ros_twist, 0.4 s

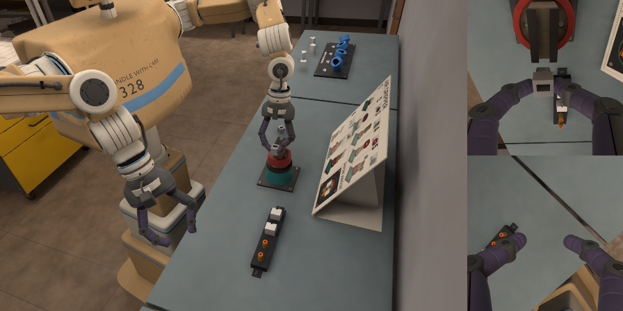R 452 -331 254, 41 -4 -91, -59 -77 -23, 39, tips 0 -28 146, 0 28 147. L 457 97 164, 4 -20 -98, 98 18 0, 15, tips 0 14 146, 0 -17 146. Base. Camera 788 -593 780, -44 63 -64, 85 52 -7

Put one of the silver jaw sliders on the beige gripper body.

right_twist: {linear: {x: 0.000, y: 0.001, z: 0.000}, angular: {x: 0.00, y: 0.00, z: 0.00}}
right_gripper: {position: 0.039}
right_thumb: {thumb_x: 0.000, thumb_y: 0.000, thumb_z: 0.000}
right_index: {index_x: 0.000, index_y: 0.000, index_z: 0.000}
left_twist: {linear: {x: 0.001, y: 0.016, z: 0.004}, angular: {x: 0.05, y: 0.02, z: -0.02}}
left_gripper: {position: 0.000}
left_thumb: {thumb_x: 0.000, thumb_y: 0.000, thumb_z: 0.000}
left_index: {index_x: 0.000, index_y: 0.000, index_z: 0.000}
cmd_vel: {linear: {x: 0.000, y: 0.000}, angular: {z: 0.000}}
